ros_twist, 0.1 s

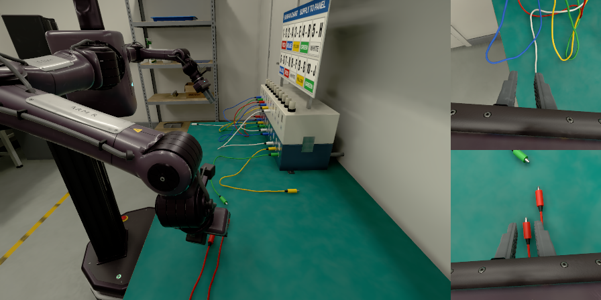R 272 -550 50, 30 48 -83, 85 -53 0, 24. L 519 254 140, 45 -35 -82, -62 -79 0, 23. Base. Camera 189 -916 449, 29 84 -46, 94 -34 -2

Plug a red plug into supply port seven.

right_twist: {linear: {x: 0.000, y: 0.000, z: -0.071}, angular: {x: 0.00, y: 0.00, z: 0.00}}
right_gripper: {position: 0.024}
left_twist: {linear: {x: 0.000, y: 0.000, z: 0.000}, angular: {x: 0.00, y: 0.00, z: 0.00}}
left_gripper: {position: 0.023}
cmd_vel: {linear: {x: 0.000, y: 0.000}, angular: {z: 0.00}}
